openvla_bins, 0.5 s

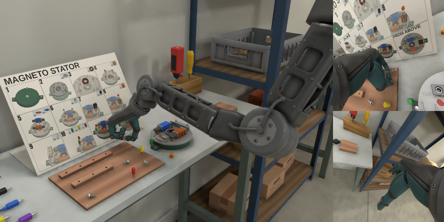R 539 -108 1125, 0 91 41, -28 -39 88, 96, tips 15 -12 123, 21 106 124, 4 106 125, -13 107 122. L -134 96 1012, -1 91 41, 96 12 -24, 1, tips 18 -34 106, 19 -56 108, 7 -43 72, -10 -40 63. Base. Camera 529, 1 -91 -41

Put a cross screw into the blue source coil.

128 128 128 128 128 128 255 128 128 128 128 128 128 128 128 128 128 128 128 130 113 122 127 130 131 1 128 128 128 128 128 128 128 128 128 128 128 128 128 128 128
